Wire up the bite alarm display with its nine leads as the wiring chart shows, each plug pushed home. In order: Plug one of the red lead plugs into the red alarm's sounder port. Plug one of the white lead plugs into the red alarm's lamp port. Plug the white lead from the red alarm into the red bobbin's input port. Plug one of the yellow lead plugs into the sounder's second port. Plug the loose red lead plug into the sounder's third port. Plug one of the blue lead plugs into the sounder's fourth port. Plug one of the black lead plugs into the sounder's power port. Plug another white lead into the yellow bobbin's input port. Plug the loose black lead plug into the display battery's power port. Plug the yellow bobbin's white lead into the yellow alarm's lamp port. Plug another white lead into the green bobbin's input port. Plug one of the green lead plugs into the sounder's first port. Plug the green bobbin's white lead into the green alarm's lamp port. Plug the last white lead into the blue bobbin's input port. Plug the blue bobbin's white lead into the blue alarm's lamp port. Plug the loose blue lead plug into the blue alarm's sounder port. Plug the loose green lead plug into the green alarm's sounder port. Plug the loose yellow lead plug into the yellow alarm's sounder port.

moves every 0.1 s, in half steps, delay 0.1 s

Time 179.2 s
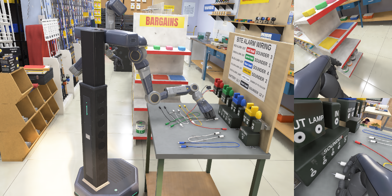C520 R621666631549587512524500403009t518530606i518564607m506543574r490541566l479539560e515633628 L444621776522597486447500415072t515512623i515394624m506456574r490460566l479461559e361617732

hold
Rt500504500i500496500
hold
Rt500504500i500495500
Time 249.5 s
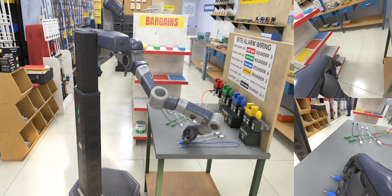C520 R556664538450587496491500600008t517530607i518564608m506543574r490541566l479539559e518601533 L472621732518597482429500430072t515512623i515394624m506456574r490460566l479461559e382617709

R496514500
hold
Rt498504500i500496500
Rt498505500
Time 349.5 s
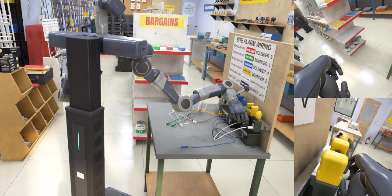C520 R638636543534591477494478403009t515529606i518563608m506544566r490542557l478540552e551614553 L393620684524597492471499404008t518469606i518436608m506457574r490460566l479461560e374632618

R473472501500498500500t501501500m500500505r500500506
R464472507501494498500l500500502
R457476517503488499500r500499504e475526484
R453486533503480499500t501500500r500500502l500500502
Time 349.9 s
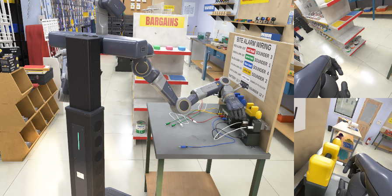C520 R633631544535591478496478402009t517530606i518564608m506543573r490540564l478539556e548617551 L393620684524597492471499404008t518469606i518436608m506457574r490460566l479461560e374632618

R454498547503472499500m500500501
R455510554504466497500l501500502
R457516559505464498500
R458518562505464498500
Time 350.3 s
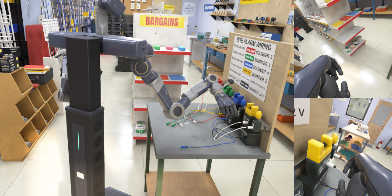C520 R623631554540591488516480403008t518530606i518564608m506543574r490540566l478539558e539625549 L393620684524597492471499404008t518469606i518436608m506457574r490460566l479461560e374632618

R458518562505464498500
R459518560505464498500e451526492
R459516560507464499500
R459518560506462501500
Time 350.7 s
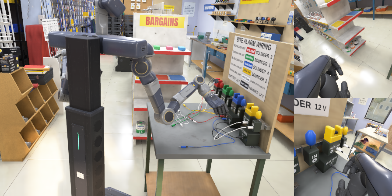C520 R614635569542591503542484411008t518530606i518564608m506543574r490540566l479539559e528632549 L393620684524597492471499404008t518469606i518436608m506457574r490460566l479461560e374632618

R458518562506462501500
R458518562506464501500
R458518562506464501500
R461518561506464501500
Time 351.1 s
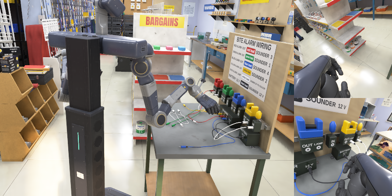C520 R606638582539590517563487423008t518530606i518564608m506543574r490540566l479539559e517636549 L393620684524597492471499404008t518469606i518436608m506457574r490460566l479461560e374632618

R461518561506464501500
R461518561506462501500
R458518562506462501500
R458518562505464503500
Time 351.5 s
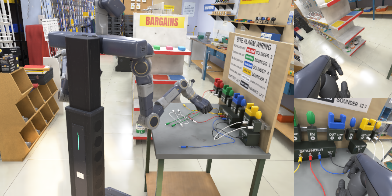C520 R595643599530590533584491447008t518530606i518564608m506543574r490540566l479539559e507638549 L393620684525597492471499404008t518469606i518436608m506457574r490460566l479461560e374632618

R460516563505464503500
R460518563505464503500
R461518561505464504500
R461518561505464504500
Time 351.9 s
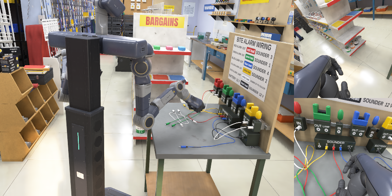C520 R586647614518589543596494472008t518530606i518564608m506543574r490540566l479539559e501639549 L393620684525597492471499404008t518469606i518436608m506457574r490460566l479461560e374632618

R460518563505464504500
R458518566505464504500e511498494
R460518567505466504500
R463518560503472504500
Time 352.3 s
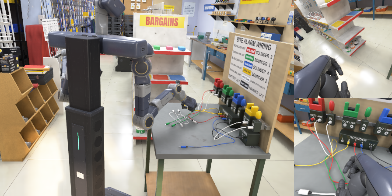C520 R576651629502588548600498499008t518530606i518564608m506543574r490540566l479539559e501639549 L393620684525597492471499404008t518469606i518436608m506457574r490460566l479461560e374632618

R464514554503478504500
R472510542504486502500
R481508526502492501500
R490504511
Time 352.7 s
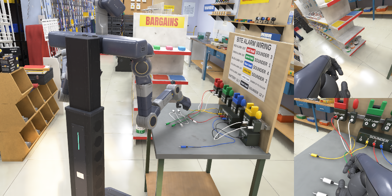C520 R568654640492587549599500516008t518530606i518564608m506543574r490540566l479539559e505639549 L393620684525597492471499404008t518469606i518436608m506457574r490460566l479461560e374632618

R497500501500498500500
hold
hold
hold
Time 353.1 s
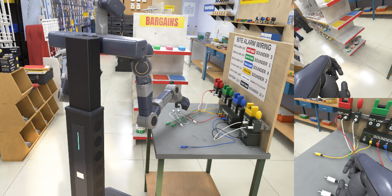C520 R567655643491587549598500519008t518530606i518564608m506543574r490540566l479539559e506638549 L393620684525597492471499404008t518469606i518436608m506457574r490460566l479461560e374632618

hold
R499508506
R499520517
R497532525
R495540529
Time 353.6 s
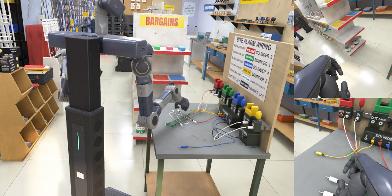C520 R566658646491587549598500519008t518530606i518564608m506543574r490540566l479539559e507638550 L393620684525597492471499404008t518469606i518436608m506457574r490460566l479461560e374632618

R497536521
R498528510
R499518502
R499514497
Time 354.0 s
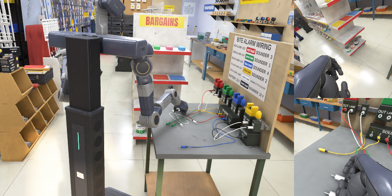C520 R566665650491587549598500518008t518530606i518564608m506543574r490540566l479539559e509638551 L393620684525597492471499404008t518469606i518436608m506457574r490460566l479461560e374632618

R496514498
Rt498504501i501496500
Ri501495500
Ri501495500
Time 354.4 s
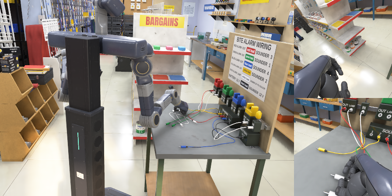C520 R566666650490587549598500519004t520533606i518562608m506543574r490540566l479539559e509638551 L393620684525597492471500404008t518469606i518436608m506457574r490460566l479461560e374632618

Rt497501500i500495500
Rt499497500i499500500
Rt500500499i500497499m500500499r500500499
Rt501503498i501496498m500500497r500500497l500500497
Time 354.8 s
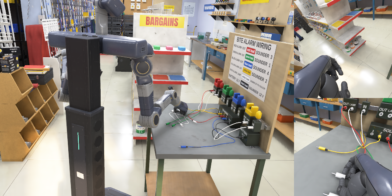C520 R566667650491587549598500519002t517534606i518559608m506543574r490540566l479539559e508638551 L393620684525597492471499404008t518469606i518436608m506457574r490460566l479461560e374632618

hold
Rm500500497r500500497
R501492498t500501500i500498500m500500497r500500497l500501498
R501486498m500500497
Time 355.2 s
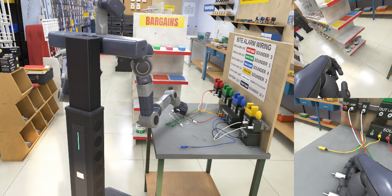C520 R566667650491587549598500519000t518535606i519557607m506543571r490540563l479539556e508638551 L393620684525597492471499404008t518469606i518436608m506457574r490460566l479461560e374632618

R501478498i500498499r499501498
R499472497t500503499i501497498m500501499
R499468497
R501468498e520496500
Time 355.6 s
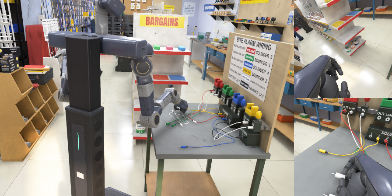C520 R566662650491587549598500518001t518534606i519557608m507544568r490541560l478540555e509638551 L393620684525597492471499404008t518469606i518436608m506457574r490460566l479461560e374632618

R501480498
hold
hold
hold
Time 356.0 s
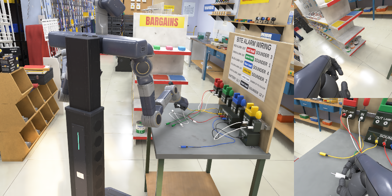C520 R566659650491587549598500518001t518534606i519557608m506544568r490541560l478540555e512638551 L393620684525597492471499404008t518469606i518436608m506457574r490460566l479461560e374632618

hold
hold
R507494494500506500500t500504499i500497499
R517488488501510503500t501507497i501494497
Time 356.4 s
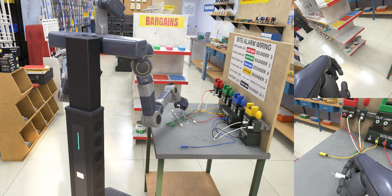C520 R566659650491587549598500518001t518534606i519557608m506544568r490541560l478540555e512638551 L393620684525597492471499404008t518469606i518436608m506457574r490460566l479461560e374632618

R529480480500516504500t501510496i501491496m500500498r500501498l500501498
R539474474500522504500t501509495m500500497r500501497
R541470473499528506500
R544470472499532506500i502491495m500500497r500501498l500501498
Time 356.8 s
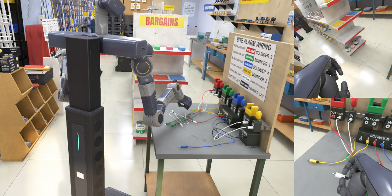C520 R573654645495586550600503504000t518535606i518556608m507544566r490542558l478541553e514637552 L393620684525597492471499404008t518469606i518436608m506457574r490460566l479461560e374632618

R539472474501534507500m500501498r500501498
R532474475501534507500m500501498
R529476476501532507500
R528478478501532507500e535486514
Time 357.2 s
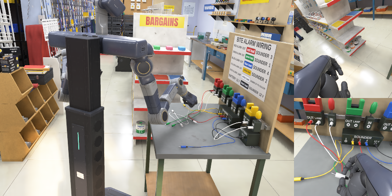C520 R581649641503586551598508481000t518535606i519556608m507545563r490543556l478542551e521635555 L393620684525597492471499404008t518469606i518436608m506457574r490460566l479461560e374632618

R530478479501534507500
R530478479502534505500
R528478478504534506500
R528476478504534506500
